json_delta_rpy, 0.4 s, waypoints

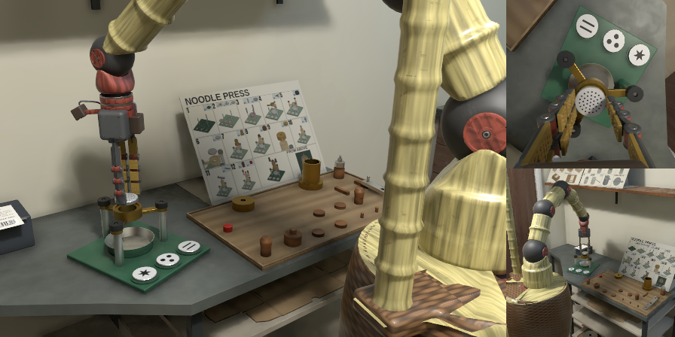R 577 397 948, 0 -1 -100, -87 49 0, 45. Base. Camera -429 566 1372, 85 -39 -35, -41 -91 1

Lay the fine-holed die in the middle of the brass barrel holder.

{"arm": {"position": {"x": -0.7, "y": -0.9, "z": -5.4}, "rotation": {"roll": 0.2, "pitch": -0.1, "yaw": 0.0}, "grip": 0.27}}
